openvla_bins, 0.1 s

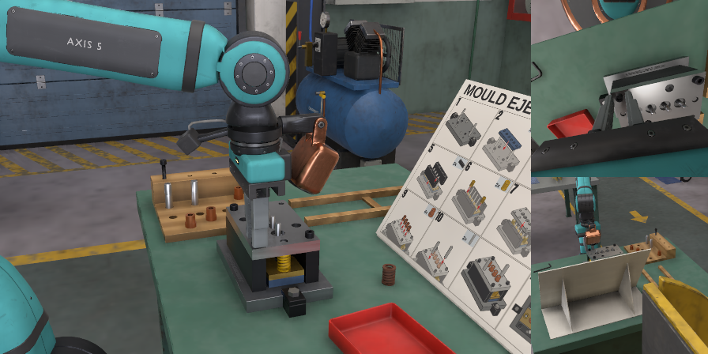R -12 77 770, 1 94 34, -27 -32 91, 21. Camera 431, -1 -94 -34

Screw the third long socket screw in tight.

128 127 128 127 88 114 49
